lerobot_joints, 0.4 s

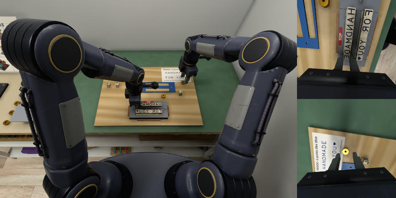R joints 1 48 5 77 -28 59 -85, 570 -199 876, 0 0 -100, -97 -23 0, 38. L joints -34 41 -14 109 -15 40 125, 411 57 867, 0 0 -100, -100 -1 0, 17. Torso joints 497. Base. Head 0 58. Camera 43 -1 1497, 54 0 -84, 0 -100 0
{"right_j1.pos": 0.5, "right_j2.pos": 48.0, "right_j3.pos": 5.0, "right_j4.pos": 76.9, "right_j5.pos": -28.0, "right_j6.pos": 59.2, "right_j7.pos": -85.3, "right_grip.pos": 34, "left_j1.pos": -34.2, "left_j2.pos": 40.9, "left_j3.pos": -14.1, "left_j4.pos": 108.9, "left_j5.pos": -14.6, "left_j6.pos": 39.5, "left_j7.pos": 125.2, "left_grip.pos": 16, "t1.pos": 496.9, "forward.pos": 0.0, "left.pos": 0.0, "turn_left.pos": 0.0, "pan.pos": 0.0, "tilt.pos": 57.5}

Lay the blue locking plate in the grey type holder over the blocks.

{"right_j1.pos": 0.6, "right_j2.pos": 48.0, "right_j3.pos": 5.0, "right_j4.pos": 76.9, "right_j5.pos": -28.0, "right_j6.pos": 59.2, "right_j7.pos": -85.3, "right_grip.pos": 34, "left_j1.pos": -34.1, "left_j2.pos": 41.0, "left_j3.pos": -14.0, "left_j4.pos": 108.7, "left_j5.pos": -14.5, "left_j6.pos": 39.9, "left_j7.pos": 125.1, "left_grip.pos": 27, "t1.pos": 496.9, "forward.pos": 0.0, "left.pos": 0.0, "turn_left.pos": 0.0, "pan.pos": 0.0, "tilt.pos": 57.5}
